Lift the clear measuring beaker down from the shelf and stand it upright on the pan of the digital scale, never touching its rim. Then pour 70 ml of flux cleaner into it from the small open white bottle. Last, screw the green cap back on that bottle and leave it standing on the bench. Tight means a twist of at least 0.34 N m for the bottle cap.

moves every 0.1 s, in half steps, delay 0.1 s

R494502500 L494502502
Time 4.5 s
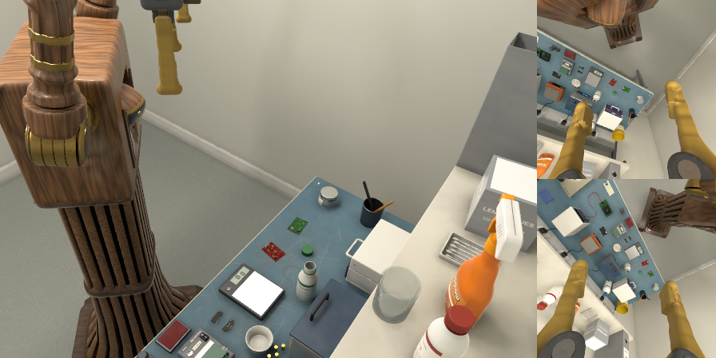C543 R471577387497600500486499599100e414556428 L460598490500600500485500599100e410560547

R494502500 L496502499
R494510500e543522491 L496512499e533526491
R494526500e543538491 L496526499e535542491
R496542499e543554491 L496544499e533558491
R496558499e540562494 L496558499e533566493
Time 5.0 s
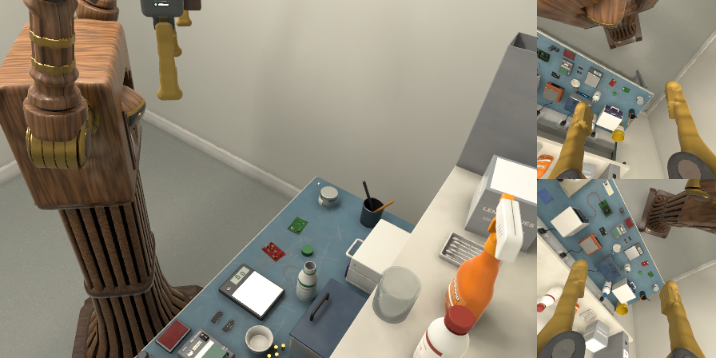C543 R471580387497600500486500599100e414559428 L460601490500600500485500599100e410563547

R496566499e538564496 L496566499e534570495
R496566499e538566496 L496564499e533570493
R494560502e538566494 L496560499e533570493
R494556502e539566492 L496558499e533570491
R494556500e539566492 L496558499e533570491
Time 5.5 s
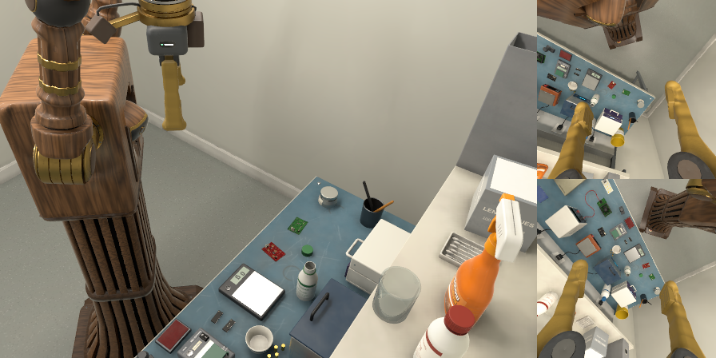C543 R471593387497600500486500599100e414570429 L460613490500600500485500599100e410574548

R494556500e539566492 L496558499e533570491
R494556500e539566492 L496556499e533570491
R496558499e539566492 L496556499e531570494
R496554499e539566490 L496554501e531570492
R496556499e539566490 L496556501e531570492
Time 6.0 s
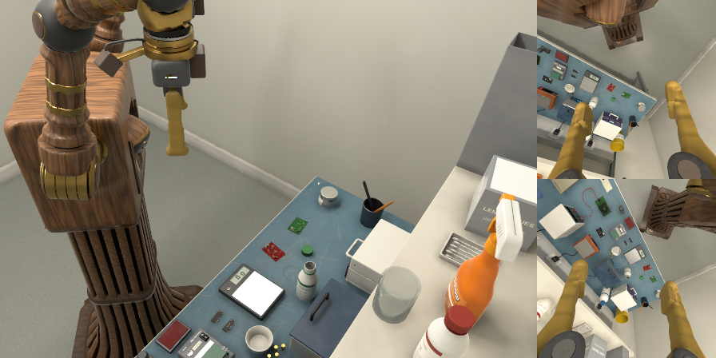C543 R471604387497600500486500599100e414581429 L460625490500600500485500599100e410585548

R496554499e539566490 L496556501e531570492
R494552500e539566490 L496552499e533570491
R494544500e542566487 L496544499e532570489
R494530500e542552487 L496530499e532556487
hold
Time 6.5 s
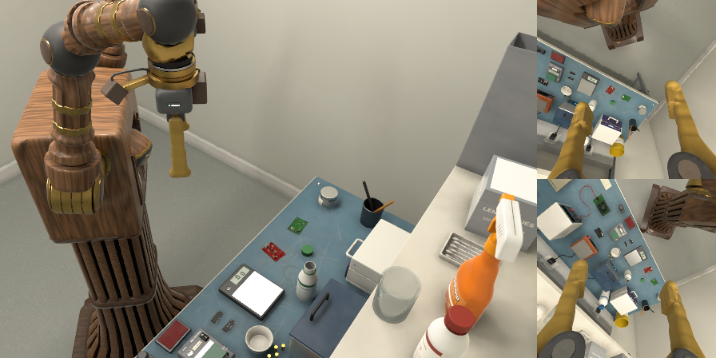C543 R471613387498600500486500599100e414592428 L460634490500600500485500599100e411596547

hold
R498504501
hold
hold
hold
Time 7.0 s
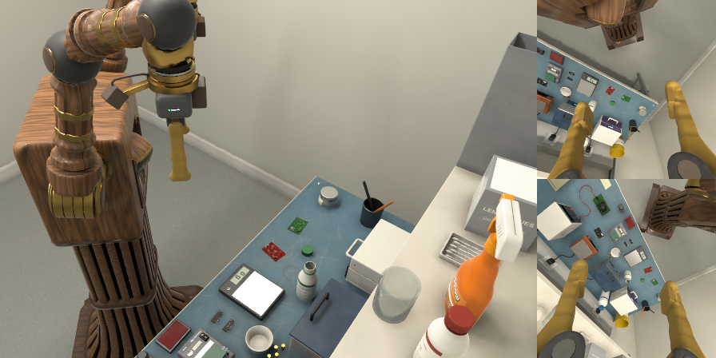C543 R471614387497600500486500599100e415594427 L460635490500600500485500599100e411597547

hold
R509508496494490502500
R524514489486478504500
R544524480475462507500
R557530474467450509500
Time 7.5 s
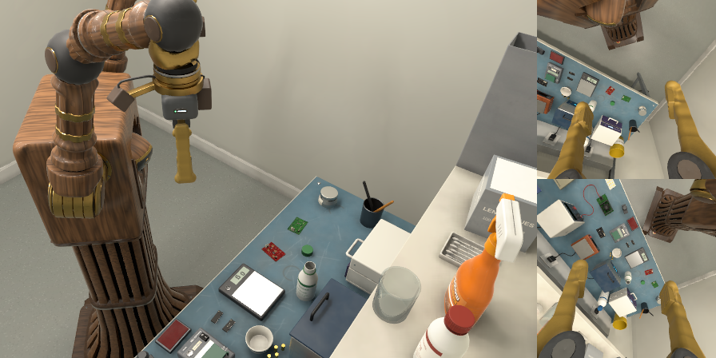C543 R474615386496600494477504597100e417594428 L460635490500600500485500599100e411597547

R567534470463444510500
R573536470461440510497
R575536470459438511500
R577536469459436511500
R577536469459436511500
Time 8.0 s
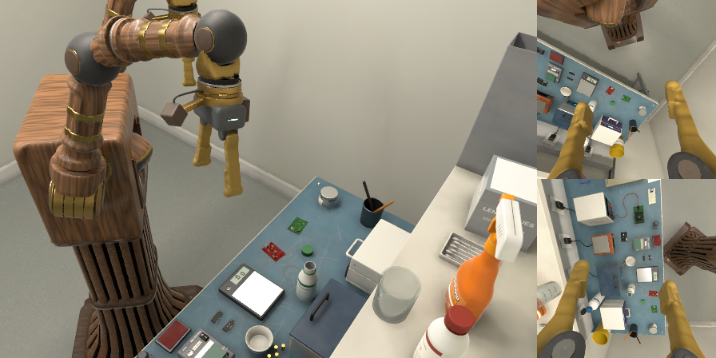C543 R489622380496595468441524577097e423596431 L460635490500600500485500599100e410597547

R577536469459436511500
R577536469459436511500
R577534469459436509497
R579534471459436509500
R579534471459436509500e555526512
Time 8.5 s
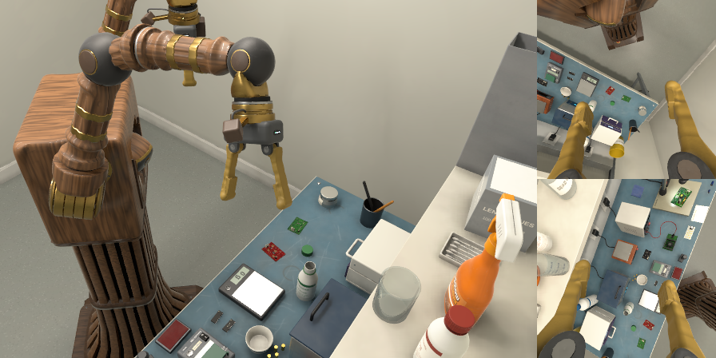C543 R504629374508583445414534538094e427598434 L460635490500600500485500599100e410597547

R579534471459438509500
R580534473459438511500
R580534473459436511500
R580532473459436511497
R578534473459436509500
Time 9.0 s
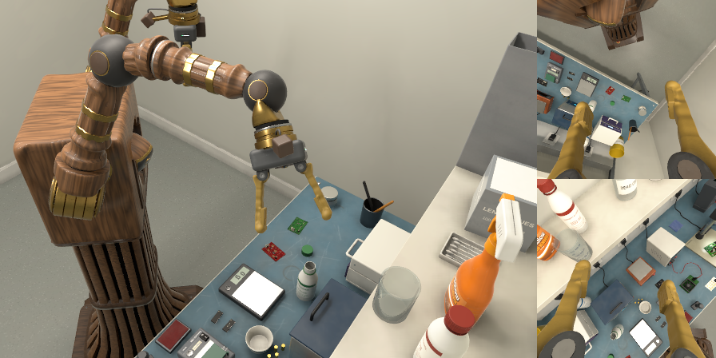C543 R521636369529568432405530490094e430599436 L460635490500600500485500599100e410598547

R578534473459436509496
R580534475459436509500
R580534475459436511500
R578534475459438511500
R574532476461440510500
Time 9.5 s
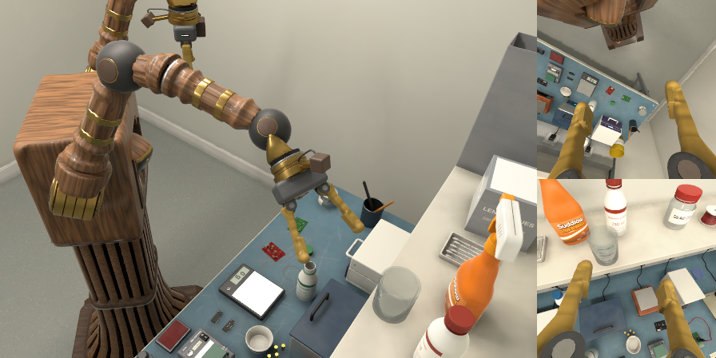C543 R537643364553552434418514445090e435601432 L460635490500600500485500599100e410598547

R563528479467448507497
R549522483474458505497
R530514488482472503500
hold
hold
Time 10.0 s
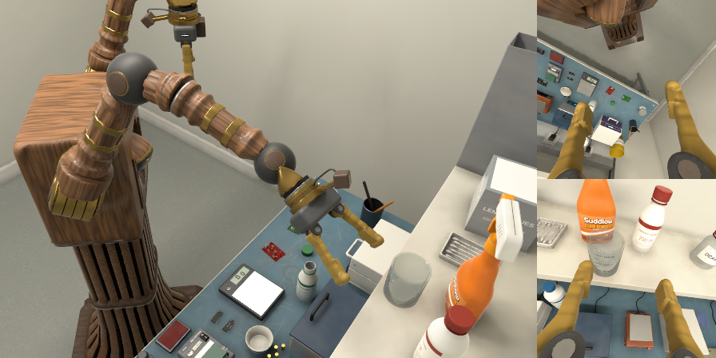C543 R547647361568544442435500424087e439603427 L460635490500600500485500599100e410598547

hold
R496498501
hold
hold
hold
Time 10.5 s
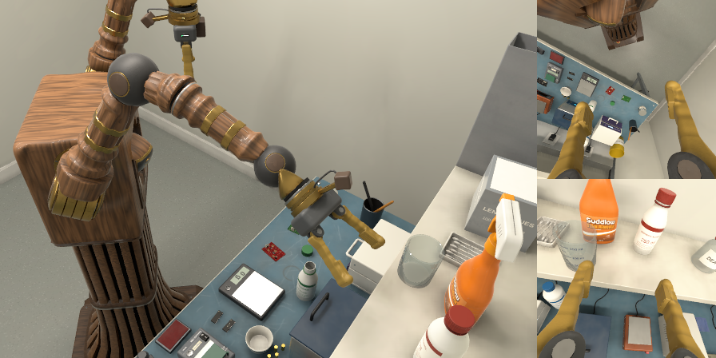C543 R547648361569544442435500424087e440603427 L460635490500600500485500599100e410598547

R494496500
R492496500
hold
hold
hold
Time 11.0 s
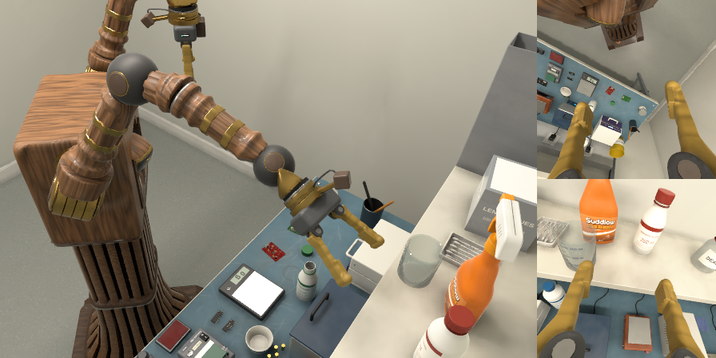C543 R547647361569544442435500424087e439603427 L460635490500600500485500599100e410598547

hold
R508500508
R522502519
R543508538
R561510552
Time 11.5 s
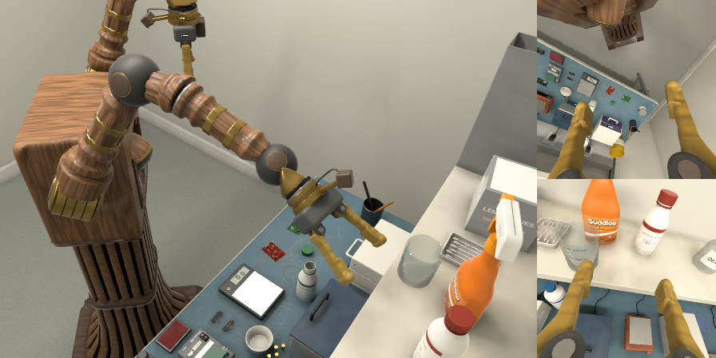C543 R550647363569544442435500424087e441604427 L460635490500600500485500599100e410598547

R576516561
R582516561500500500496
R583524540
R579530516500498500494
R571536487
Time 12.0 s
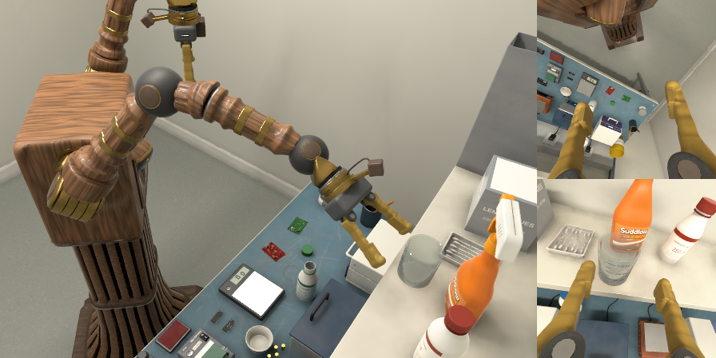C543 R566651372568544442435500424077e453613428 L460635490500600500485500599100e410598547

R560536470
R547532465
R533526468500500500500
R518516481
R506508490499500498497
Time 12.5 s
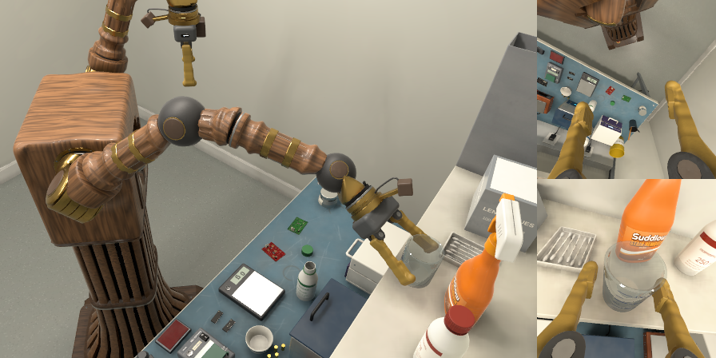C543 R576657367568545442435500424077e462622420 L460635490500600500485500599100e410598547

hold
R494500502499498498482
hold
hold
R492500502500500500500
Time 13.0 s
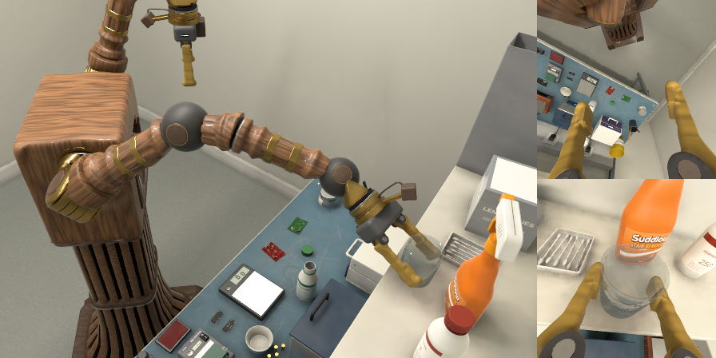C543 R577658366569544442436500424060e462622419 L460635490500600500485500599100e410598547

hold
hold
hold
R489484507
R481468513
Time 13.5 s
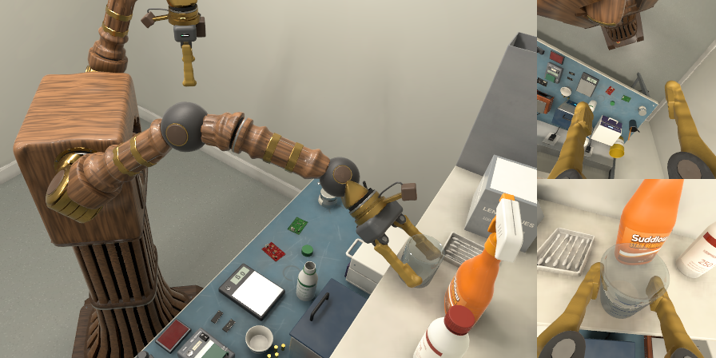C543 R577658366568545442435500424060e462622419 L460635490500600500485500599100e410598547

R461454531
R435452552
R412464575
R395482588498498501500
R386508594498492501500
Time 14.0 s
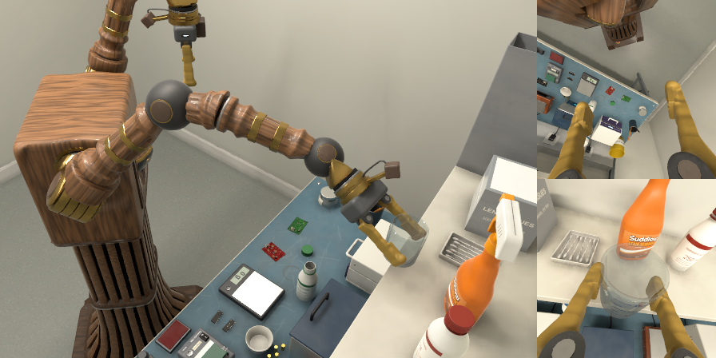C543 R566650375569544443436500423060e452612429 L460635490500600500485500599100e411598547

R385532590500484500500
R390560583501472502500
R399582572501462502500
R409602563501452502500e492518562
R418612557501448502500e511520534
